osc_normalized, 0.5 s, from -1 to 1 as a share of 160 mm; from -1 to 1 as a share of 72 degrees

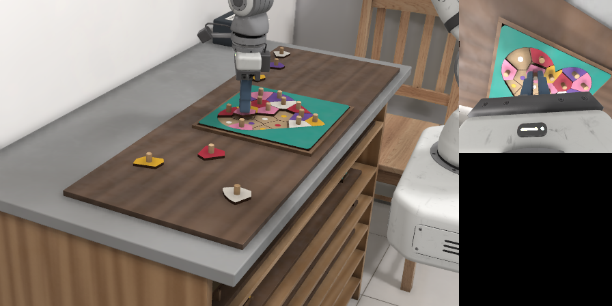R 537 -163 44, 0 0 -100, 42 -91 1, 9. Camera 41 1165 617, 33 -84 -44, -92 -39 4

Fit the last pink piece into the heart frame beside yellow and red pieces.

[0.010, -0.004, -0.029, 0.000, 0.000, -0.006, 0.87]
